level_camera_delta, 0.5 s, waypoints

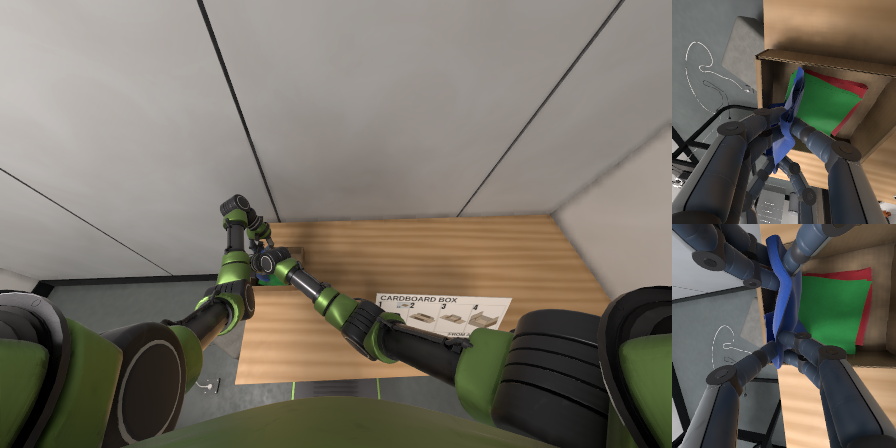R -309 841 350, -23 95 23, 97 23 3, 0, tips 0 -13 146, 12 3 148, -12 4 146. L -312 841 434, -14 96 -24, 99 15 3, 0, tips 0 13 146, 12 -5 147, -12 -4 148. Base. Camera 971, 0 83 56, 100 0 0

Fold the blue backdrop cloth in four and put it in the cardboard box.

R533528501500500498500t500505498i500492497m500496498 L533528502501500499500t500494498i500503499m500507497
